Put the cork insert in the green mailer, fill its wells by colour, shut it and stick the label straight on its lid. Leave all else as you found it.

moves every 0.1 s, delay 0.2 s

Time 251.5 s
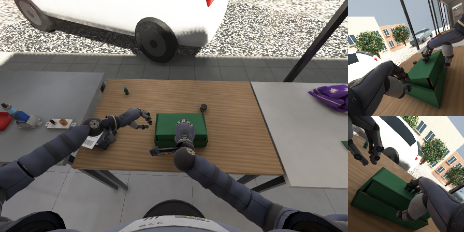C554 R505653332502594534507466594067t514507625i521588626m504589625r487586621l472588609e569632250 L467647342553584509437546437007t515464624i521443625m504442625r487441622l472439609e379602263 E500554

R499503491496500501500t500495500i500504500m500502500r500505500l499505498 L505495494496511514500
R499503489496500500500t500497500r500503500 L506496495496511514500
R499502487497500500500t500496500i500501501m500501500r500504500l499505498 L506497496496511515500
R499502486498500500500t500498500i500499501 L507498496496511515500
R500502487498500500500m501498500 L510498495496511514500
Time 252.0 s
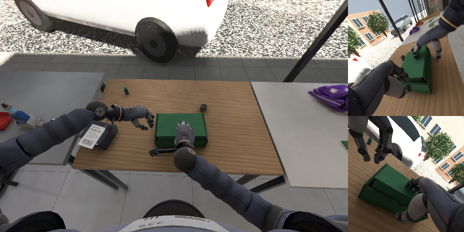C554 R504654327502596527508473596080t515501625i521596625m504597625r487593621l473591608e569632248 L469645338528596493416521451008t515465624i521442625m504442625r487441622l472439609e379594276 E500554

R500502491i500498500m501497501 L520501494496511514500
Ri500498500m500496501 L529504494496511514500
Ri500498500 L528505496497509511500
Ri500498500m500496500 L521505499498506507500
Ri500499500 L510503499499503503500
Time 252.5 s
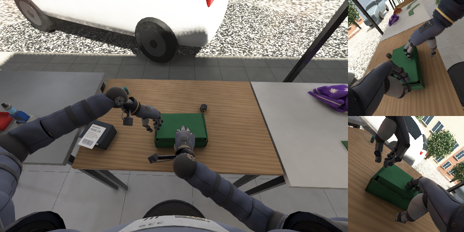C554 R504655322502597524507476597082t515499624i521595625m505597625r487595621l472595607e569633245 L476646335498599484405493469008t515465624i521442625m504442625r487441622l472439609e391593290 E500554

Rm499496500 L503500499
Ri500501500
hold
Rm500496501 L500501500
R501503500m500495501 L501506499500498500500
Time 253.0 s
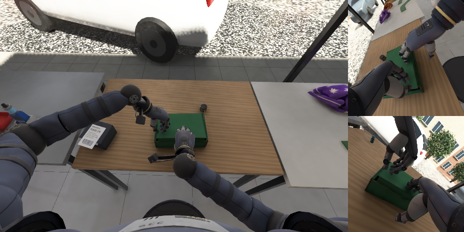C554 R504655322502597524507476597081t515499624i521594625m504596625r487595621l472595607e569633245 L482647334490598482404486475008t515465624i521442625m504442625r487441622l472439609e397593295 E500554

R500506500 L501511497500496500500
R500509499 L501514496500495500500
R500512499 L501513497500495500500
R501514500 L501512499
R501516500i500499500m500494501 L499514499i500497501
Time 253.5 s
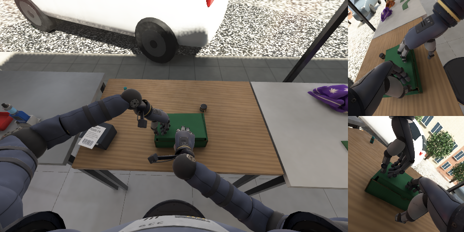C554 R504655322502597526507474596081t515499624i521595625m504595625r487595621l472595607e569633245 L482650334491598482405486471008t515465624i521442625m504442625r487441622l472439609e397595294 E500554

R501518501 L498516498i500495502m500498502
R501519501m500493502 L497518498i500494502m500497502
R501521501m501492503 L497521498t500499500i501492502
R502522502i500497501m501491504 L497523498i501491503m500496503
R502523502m501490504 L497524498i501490503m500495503
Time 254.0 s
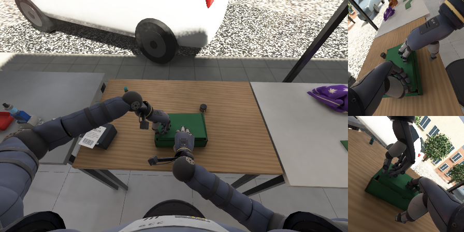C554 R504656324502596530507470595083t515499624i521596625m503598623r487595621l472595607e569633245 L483652335493598483406488467005t515466624i521446624m504444624r487441622l472439609e397596295 E500554

R502524503m501488504 L497525498
R502524503i500495501m501487504 Lt499498500i501489504m499494503
R502525504i500494501m501486505 Li501488504
Ri500493501m501485505 Li501487504m499493504
Rm502484505 Li501485504
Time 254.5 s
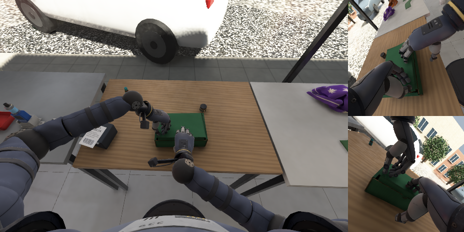C554 R503657324502595532508468594084t515499624i521598625m503599623r487595621l472595607e569633245 L483652336493598483406487467005t515466624i521446624m504444624r487441622l472439609e398597296 E500554

Ri500493501 Li501484504m499492504
R502525503m502484504 Li501483504
Ri500493501m502483504 Lt499497500m499491505
R502526503m502482504 Li501482505
Ri500492501 Li501481505m500490505
Rm502481504 Li501480505
hold
R502527503m502480504 Lt499498499i501478504m499489505
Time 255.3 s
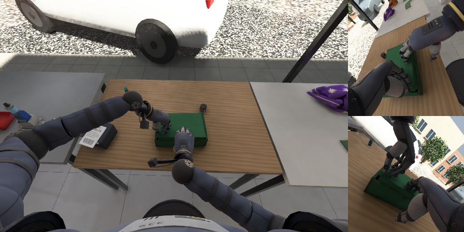C554 R504657324503594534508466594082t515499624i521595625m504598625r487595621l472595607e569633245 L483652336493598484406488467005t515465625i521446624m504444624r487441622l472439609e398596296 E500554

Rm502480503
Rm502480503 Li501477504
Rm502479503 Li501476504m500488505
Li501476505
Rm502479502 Li501475505m500488506
Ri501494501m502478502 L498526499i501475505m499488506
Li501474505m499487506
Rm502478502 Li501473505
hold
Ri500495500m502477501 Li502472505m499486507
Li502471505
Rm502477501 Lt499500500i502470504m499485506
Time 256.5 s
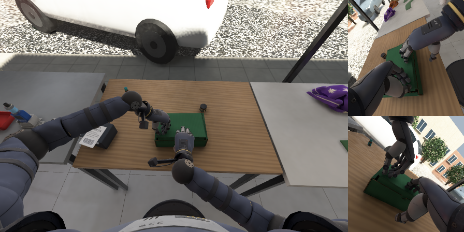C554 R504656325503594534508466594081t515499624i522593626m504596625r487595621l472595607e569633245 L483652336494598484406489467003t514463624i521446624m504444625r487441622l472439609e397597296 E500554

Ri499496500m502477501 Lt500501500i502469504m499484506
Li502468504
Ri499497501 Lt501502500i502467504m499483506
Li502466504m499483507
Ri499498501m502476502 Lm499482507
Rm502476501 Li502465504
Lm499482507
hold
Rm502475501 Li501464503m499482507
Ri500498500
Lm499481507
Rm502474501
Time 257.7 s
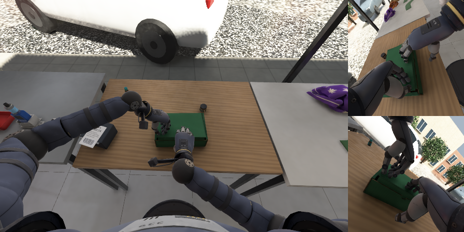C554 R504656325503594534508466594081t515499624i521594626m504596625r487595621l472595607e570633245 L483652336494599484406489467007t515465624i521444624m504442625r487441622l472439609e397597296 E500554

hold
Li502468503
Ri500499500 Li502468504
Li502469504m499481507
Li502470504
Ri499499500m502474500 Li501471503
Li501472503m498481507
Li501472504
Li502473504
Lm498480508
Li502474504
hold
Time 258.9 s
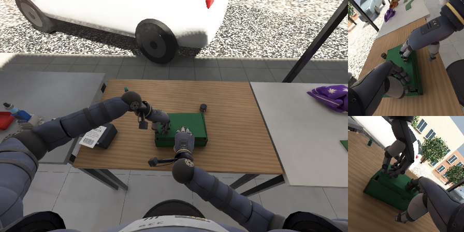C554 R504656325503594534508466594081t515499624i521594625m504596625r487595621l472595607e570633245 L483652336494599484406489467007t515465624i521442624m504443625r487441622l472439609e397597296 E500554

Li502475504
Ri500500501 Lm498479507
hold
Li502476505m498478508
Ri500500499
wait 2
Rm501474501 L498527498m498478506
hold
Li502474503
Li502474502
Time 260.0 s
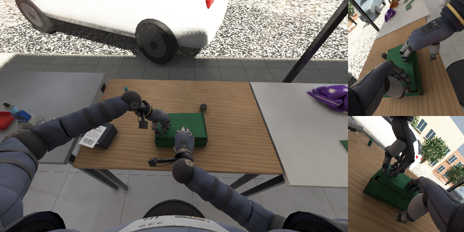C554 R504656325503594534508466594081t515499624i521595625m504596625r487595621l472595607e570633245 L483651336495599484406489467007t515465624i521443626m504442626r487441622l472439609e397596296 E500554

hold
Ri500499501 Lm499479506
Li501474503
Rm502474501
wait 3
Li501474504
hold
hold
Li501475505m499480508
Li501476505
Li501476504m499481507
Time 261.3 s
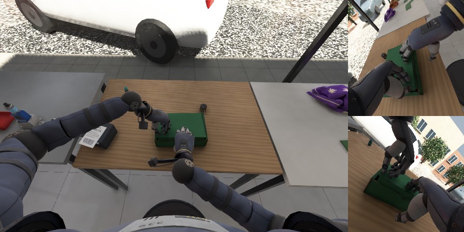C554 R504656325503594534508466594081t515499624i521595626m504596625r487595621l472595607e570633245 L483652336494599484406489467009t515465624i521442624m504441625r487441622l472439609e397597296 E500554

hold
hold
Ri501499500
Rm502473500 Li501475503
hold
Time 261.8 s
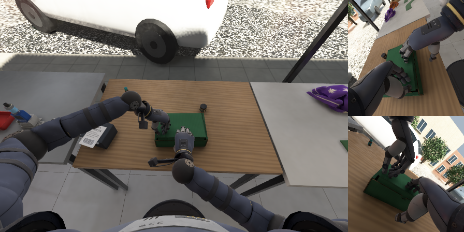C554 R504656325503594534508466594081t515499624i521595625m504596625r487595621l472595607e570633245 L483652336494599484406489467008t515465624i521443625m504441625r487441622l472439609e397596296 E500554

Li501474503
hold
hold
Ri499499500
hold
Rm502474501 Li501473503
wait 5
Li500475504
hold
Rm501474501 Li500476504
hold
Li501477504
Ri500500499
hold
Li501477503
Ri500499501m502474501 Lm499481506
Ri500500501
Lm499482506
hold
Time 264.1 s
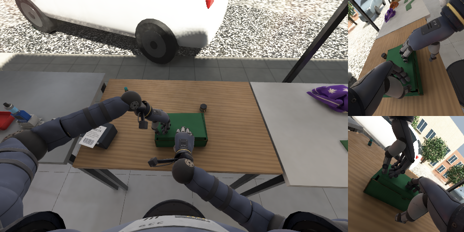C554 R504656325503594534508466594081t515499624i521595625m504596625r487595621l472595607e570633245 L483652336495599484406490467008t515465624i521442625m504441625r487441622l472439609e397597296 E500554

hold
Ri500499500 Li501478504
hold
hold
hold
hold
L498526498
hold
hold
Ri501499501
hold
hold
Ri500499500
Lm499483506
hold
hold
Li502477503
hold
hold
hold
L498526498
hold
hold
hold
Ri499499500
Li501476504
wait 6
Lm499484506
Ri500499500
hold
hold
hold
hold
hold
Ri501498500
hold
hold
Ri500499500
hold
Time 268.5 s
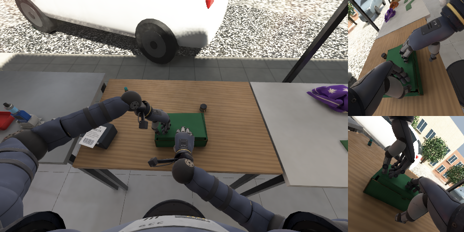C554 R504656325503594534508466594081t515499624i521594625m504596625r487595621l472595607e569633245 L483652336495599484406489467008t515465624i521442625m504441625r487441622l472439609e397597296 E500554

Li502475503
hold
hold
Lm499485506
hold
Ri499499501
hold
hold
Lm498484506
Li501475504
hold
Ri500498500 Li501476504
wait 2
Lm499485506
Li502475504
Ri500499500
Li502475503
Li502474502
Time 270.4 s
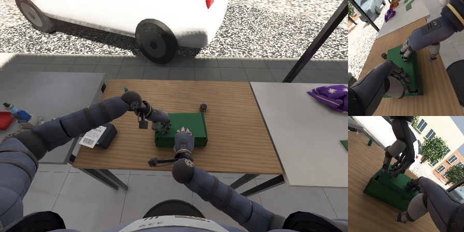C554 R504656325503594534508466594081t515499624i521594625m504596625r487595621l472595607e569633245 L483651336495599484406490467008t515465624i521443626m504441626r487441622l472439609e397597296 E500554

Li502473502
Lm499485505
Ri500498500m502474501
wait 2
Lm499486505
hold
Ri500499500
Li502473503
hold
Lm499487506
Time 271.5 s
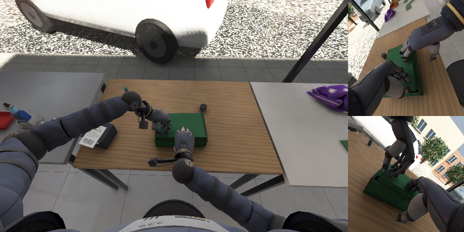C554 R504656325503594534508466594081t515499624i521594625m504596625r487595621l472595607e569633245 L483652336495599484406489467009t515465624i521442625m504441625r487441622l472439609e397597296 E500554

hold
L498526498
hold
Ri500499501 Li501473504
Li501474504
hold
Li501475505
hold
L497527498i501475504m500487507
hold
Ri500498500 Li501473502m500487505
hold
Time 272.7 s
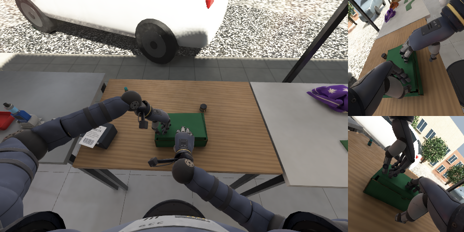C554 R504656325503594534508466594081t515499624i521595626m504596625r487595621l472595607e569633245 L483651336495599484406490467008t515465624i521443626m504441626r487441622l472439609e397597296 E500554

hold
hold
Lm499487506
Li501473503
hold
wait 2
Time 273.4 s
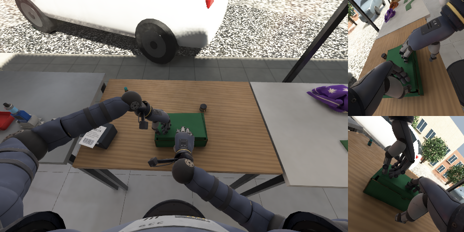C554 R504656325503594534508466594081t515499624i521594625m504596625r487595621l472595607e569633245 L483652336495599484406490467008t515465624i521442625m504442625r487441622l472439609e397597296 E500554

Ri499499500 Li501474504
hold
Lm499486506
Rm501475501 Li501475504
Li501476504
Ri500498500 L497527498
hold
Li501477503
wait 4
Li502477503
Ri501499500
hold
hold
hold
Li501478504
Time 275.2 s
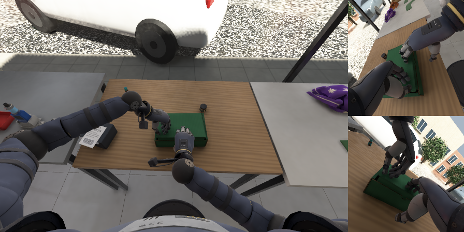C554 R504656325503594534508466594081t515499624i521595625m504596625r487595621l472595607e569633245 L483652336495599484406490467008t515465624i521442625m504442625r487441622l472439609e397597296 E500554

hold
Ri500498501
hold
Li501479504
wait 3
Ri499499500m502475502 Li502478503
hold
hold
Lm499487505
Ri500498500
Lm499487504
hold
Rm502474501
Li501477502
hold
hold
Li501478504
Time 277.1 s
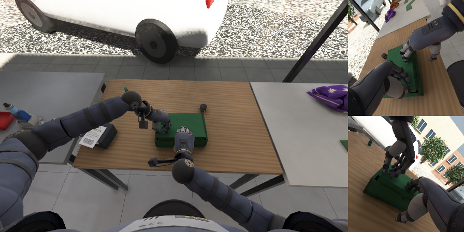C554 R504656325503594534508466594081t515499624i521594625m504596625r487595621l472595607e569633245 L483652336495599484406490467009t515465624i521442625m504441625r487441622l472439609e397597296 E500554

hold
L496527498t501495499i500492502m500496502
Lt501487496i500501500m500501500
Lt502481493i499505498m500503499
L496527497t502480492i499506498m500504499
Lt502486494
L493526497t502491496
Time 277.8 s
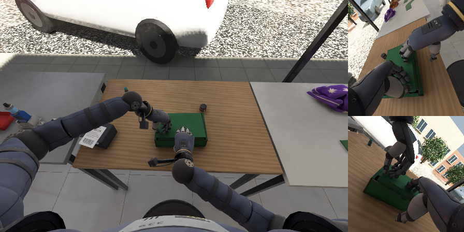C554 R504656325503594534508466594081t515499624i521594625m504596625r487595621l472595607e569633245 L483652336494599484406489467006t515463623i521442623m504442624r487441622l472439609e397597296 E500554

L492527497
Ri500499501m501475501
Li500503501
L492528497
Ri500499500 Lt502493497i500502501m500499501
hold
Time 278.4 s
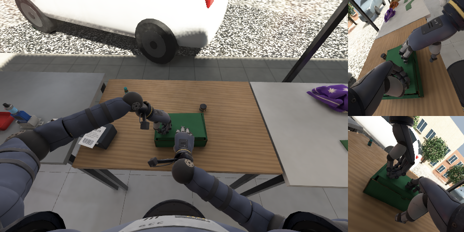C554 R503656325502594534508466594081t515499624i521594626m505596625r487595621l472595607e569633245 L484653336495599484406490467000t515454620i521445621m504446622r487442621l472439609e397597296 E500554

Lt501493498
Rm500475501 Lt501494498i500501501m500498502
hold
Ri500499500 Lt501495498
hold
hold
hold
Ri500499500m501476502
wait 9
Ri501499500
hold
Rm501475501
hold
hold
Ri500499500
hold
hold
hold
hold
hold
hold
Rm501476502
Ri499499501
hold
hold
hold
hold
Ri500499500
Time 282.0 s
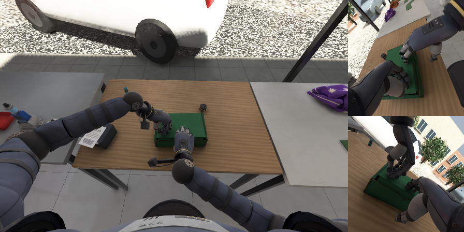C554 R503656325502594534508466594081t515499624i521595626m504596625r487595621l472595607e569633245 L484653336495599484406490467000t516454620i521445621m504446622r487442621l472439609e398597296 E500554

hold
hold
hold
Ri501498499m502475501
hold
hold
hold
hold
Ri500500501
Ri499500501m501476502
hold
hold
hold
Rm500475502
hold
hold
Rm501475501
hold
hold
hold
hold
Ri501499500
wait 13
Ri499500500
hold
hold
hold
hold
Ri501500500m502475501
hold
hold
hold
hold
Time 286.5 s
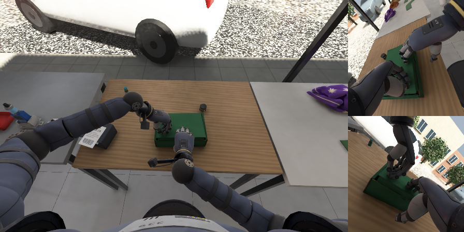C554 R503656325502594534508466594081t515499624i521595626m505596625r487595621l472595607e569633245 L484653336495599484406490467000t516454620i521446621m504446622r487442621l472439609e397597296 E500554

Ri500500501
hold
hold
Rm501476502
Ri499499500
Rm500476502
Ri499499499
hold
Rm501475501
Ri500499500
hold
Ri501499500
hold
hold
hold
hold
Ri500499501
hold
hold
hold
hold
hold
Ri500499500
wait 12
Ri500499500
hold
Ri500500499
hold
hold
hold
Ri500500501
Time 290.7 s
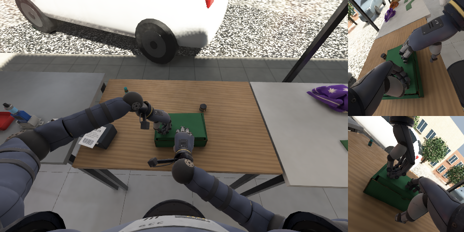C554 R503656325502594534508466594081t515499624i521595625m504596625r487595621l472595607e569633245 L484653336495599484406490467000t516454620i521446621m504446622r487442621l472439609e398597296 E500554

hold
hold
hold
Rm502476502
hold
Ri500499500
hold
hold
hold
hold
Rm501475502
hold
Rm501475501
Ri499499500
hold
hold
Rm500475501
Ri500499500
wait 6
Rm501476502
Ri501499501
hold
hold
hold
Ri500499500m502475501
hold
hold
Rm501475501
Ri500499499
hold
hold
Ri500499500
hold
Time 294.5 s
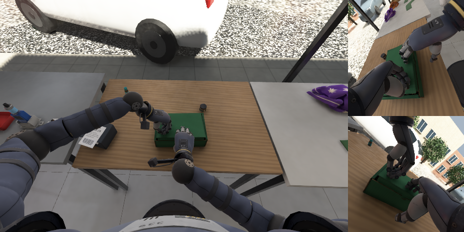C554 R503656325502594534508466594081t515499624i521594625m504596625r487595621l472595607e569633245 L484653336495599484406490467000t516454620i521446621m504446622r487442621l472439609e398597296 E500554

hold
hold
Ri500500501
hold
hold
hold
hold
hold
hold
Rm500476502
hold
hold
hold
Ri500499500
Rm501475501
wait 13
Rm502475501
hold
Ri500499499
hold
hold
hold
Ri500500501
hold
Ri500500501m500476502
hold
hold
hold
Rm501475501
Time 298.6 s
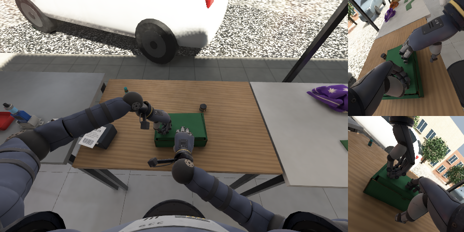C554 R503656325502594534508466594081t515499624i521595625m504596625r487595621l472595607e569633245 L484653336495599484406490467000t516454620i521446621m504446622r487442621l472439609e398597296 E500554

hold
hold
hold
hold
hold
hold
hold
hold
hold
hold
hold
Ri501500499
hold
hold
hold
Ri499500501
hold
hold
hold
hold
hold
Ri500499500
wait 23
Ri501499500
hold
hold
Ri500499500
hold
hold
hold
Ri499499500
hold
hold
hold
hold
hold
hold
hold
hold
hold
Ri500499501
hold
hold
hold
hold
Rm501476502
Ri501499500
hold
hold
Ri500499499
hold
hold
Rm501475501
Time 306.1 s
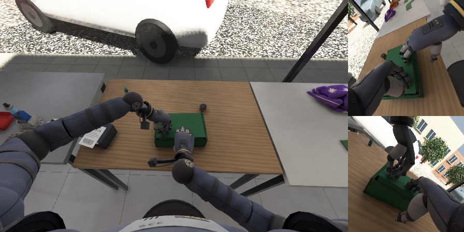C554 R503656325502594534508466594081t515499624i521595625m504596625r487595621l472595607e569633245 L484653336495599484406490467000t516454620i521446621m504446622r487442621l472439609e398597296 E500554

hold
hold
Ri499499501
hold
hold
hold
hold
hold
hold
Ri501500500
Ri501500500
hold
Ri499500500
hold
hold
hold
hold
hold
hold
hold
Ri501500500
hold
hold
hold
hold
hold
hold
hold
hold
Ri499500500
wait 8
Ri501500500
hold
hold
hold
hold
hold
hold
hold
Ri500499500
hold
Ri499500500
hold
hold
hold
hold
hold
Rm500476502
Ri500499501
hold
hold
Ri501499500
hold
Rm501475501
hold
hold
Ri501499499m501475501
hold
hold
Ri500499500
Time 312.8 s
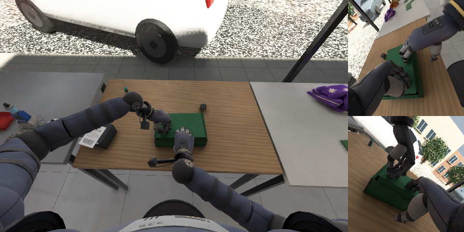C554 R503656325502594534507466594081t515499624i521595626m504596625r487595621l472595607e569633245 L484653336495599484406490467000t516454620i521446621m504446622r487442621l472439609e398597296 E500554

hold
Ri499499501
hold
hold
Rm502475501
hold
hold
hold
hold
hold
Ri499500500
Rm501476502
hold
hold
hold
hold
Ri500499500
hold
hold
Ri501499500
Rm500475501
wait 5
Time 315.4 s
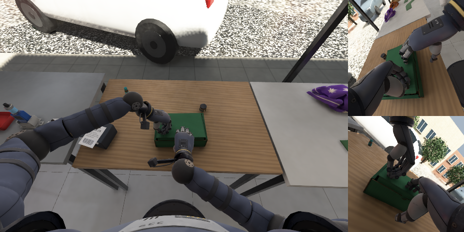C554 R503656325502594534508466594081t515499624i521594625m504596625r487595621l472595607e569633245 L484653336495599484406490467000t516454620i521446621m504446622r487442621l472439609e398597296 E500554

hold
hold
Ri499500500
Rm501475501
hold
hold
hold
hold
Ri501499501
hold
hold
hold
hold
hold
hold
Ri500500499m501476502
hold
hold
hold
hold
hold
hold
hold
hold
Rm501475501
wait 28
Rm502476502
hold
hold
hold
Rm501475501
hold
hold
hold
Ri500500501
hold
Rm500475501
hold
Ri500499500
hold
hold
Rm501476502
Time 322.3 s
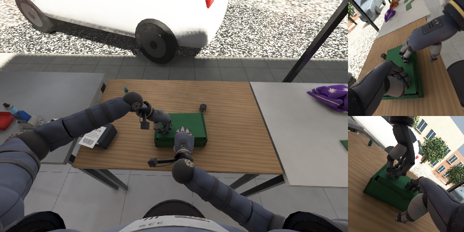C554 R503656325502594534508466594081t515499624i521595625m504596625r487595621l472595607e569633245 L484653336495599484406490467000t516454620i521446621m504446622r487442621l472439609e398597296 E500554

Ri500499500
Ri500499499
hold
hold
hold
hold
Ri500500501
hold
hold
Rm500475501
hold
hold
Rm501475501
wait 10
Ri500500499
hold
hold
hold
Ri500500501
hold
hold
hold
hold
hold
Ri500499500
hold
hold
hold
Rm502475501
hold
hold
hold
hold
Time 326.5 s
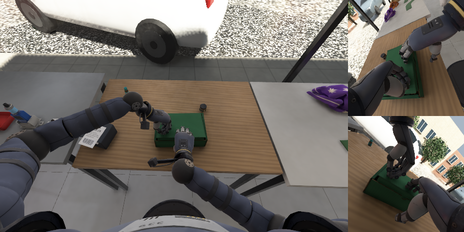C554 R503656325502594534508466594081t515499624i521595625m504595625r487595621l472595607e569633245 L484653336495599484406489467000t516454620i521446621m504446622r487442621l472439609e398597296 E500554

Rm501476502
hold
hold
hold
hold
Rm500475502
hold
Rm500475501
hold
hold
hold
hold
R501529501
hold
hold
Ri500499500
hold
hold
hold
Rm502475501
hold
hold
hold
hold
hold
Rm501476502
hold
hold
hold
hold
hold
Rm501475501
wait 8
Ri500498501
hold
hold
hold
hold
Ri500499500
hold
hold
hold
Ri501499499
hold
hold
Ri500499500
hold
hold
Ri499499501
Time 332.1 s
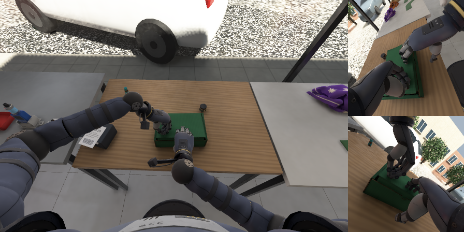C554 R503656325503594534508466594081t515499624i522594625m504596625r487595621l472595607e569633245 L484653336495599484406489467000t516454620i521446621m504446622r487442621l472439609e398597296 E500554

hold
hold
hold
hold
hold
Ri499500500
hold
hold
hold
Ri501500500
hold
hold
hold
hold
hold
hold
hold
hold
hold
Ri500499500
hold
hold
hold
Ri499500500
hold
hold
hold
hold
hold
hold
Ri501500500
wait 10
Ri499499501
hold
hold
Ri500499500
hold
hold
hold
hold
Ri500499500
Ri500499499
hold
hold
hold
hold
